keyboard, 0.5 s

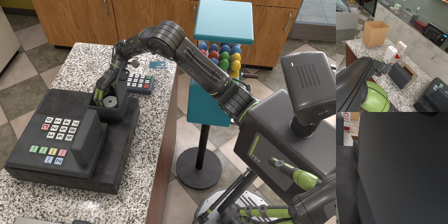R -235 867 736, 4 93 -36, -80 -19 -58, 54, tips 15 11 125, 24 81 125, 6 80 125, -10 42 56, -22 42 51. L 165 485 211, -63 57 53, 60 -9 80, 96, tips 15 12 123, 21 -106 124, 4 -106 125, -13 -107 122, -28 -104 102. Camera 1019, 0 78 62, 100 0 0

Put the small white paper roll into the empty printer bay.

R> r5 s1 z10 thumb -1 -21 2 index 1 12 1 middle 0 11 1
